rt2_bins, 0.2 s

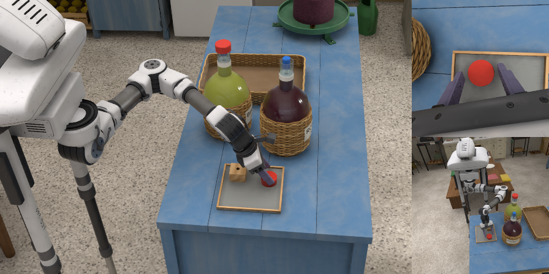R 743 149 906, 45 14 -88, 29 -96 -1, 60. Base. Camera 904 -1143 2167, -20 74 -65, 98 19 -7

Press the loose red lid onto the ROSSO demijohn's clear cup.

0 131 129 119 128 128 128 115 128 128 128
